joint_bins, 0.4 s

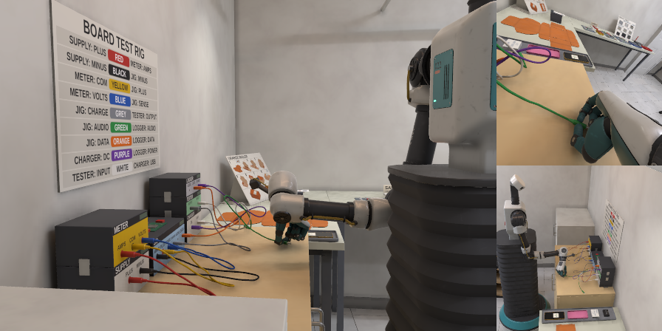R joints 6 -3 90 -43 -105 125, 365 -338 872, 22 -17 -96, -61 -80 0, 0, tips 18 36 106, 19 55 108, 6 45 63, -11 42 56, -22 41 51. Torso joints 449. Base. Camera 438 842 1198, 2 -100 -8, -100 -2 -1

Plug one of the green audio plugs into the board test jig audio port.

130 124 122 125 130 133 2 128 127 128 128 129 128 128 128 128 128 128 128 128 128 128 128 128 128 128
